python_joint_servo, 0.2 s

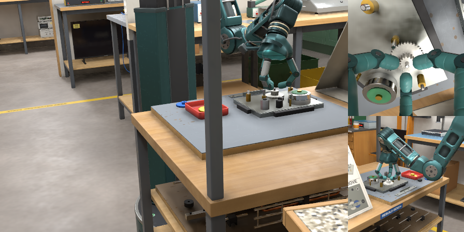R joints 18 19 106 -41 -107 -124, 440 -188 58, 0 0 -100, 4 100 0, 22, tips 0 -19 136, 17 10 136, -16 9 136. Torso joints 623. Base. Camera 1034 -1368 411, -61 73 -31, 78 63 -5
arm.servo_j([0.311, 0.338, 1.843, -0.708, -1.871, -2.172])
arm.gripper.move(0.022)
arm.move_thumb(0.000, -0.019, 0.136)
arm.move_index(0.017, 0.010, 0.136)
arm.move_middle(-0.016, 0.009, 0.136)
torso.move(0.623)
base.move(0.000, 0.000, 0.000)

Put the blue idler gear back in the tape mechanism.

arm.servo_j([0.375, 0.320, 1.931, -0.697, -1.894, -2.262])
arm.gripper.move(0.032)
arm.move_thumb(0.000, -0.025, 0.136)
arm.move_index(0.022, 0.013, 0.137)
arm.move_middle(-0.021, 0.012, 0.136)
